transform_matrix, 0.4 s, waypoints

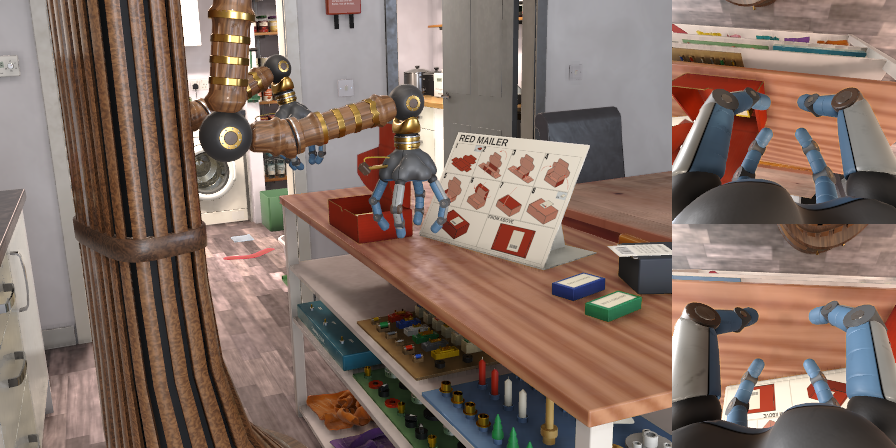R 401 -348 98, 0 -1 -100, 88 47 0, 102, tips 0 -61 178, 60 0 179, 0 61 179, -60 0 179. L 503 200 180, 16 -19 -97, -47 85 -24, 60, tips 0 40 179, 40 0 179, 0 -39 179, -39 0 179. Base. Camera -727 -1536 512, 59 77 -24, 79 -62 -5
right matrix: -0.470 0.883 0.002 0.401 0.883 0.470 -0.007 -0.348 -0.007 -0.002 -1.000 0.098; gripper: 0.102; thumb: 0.000 -0.061 0.178; index: 0.060 0.000 0.179; middle: 0.000 0.061 0.179; ring: -0.060 0.000 0.179
left matrix: -0.871 -0.465 0.157 0.503 -0.489 0.851 -0.192 0.200 -0.044 -0.244 -0.969 0.180; gripper: 0.060; thumb: 0.000 0.040 0.179; index: 0.040 0.000 0.179; middle: 0.000 -0.039 0.179; ring: -0.039 0.000 0.179
base: 0.000 0.000 0.000

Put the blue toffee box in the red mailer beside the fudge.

right matrix: -0.537 0.844 -0.005 0.426 0.843 0.536 -0.034 -0.492 -0.026 -0.023 -0.999 0.087
left thumb: 0.000 0.039 0.179; index: 0.039 0.000 0.178
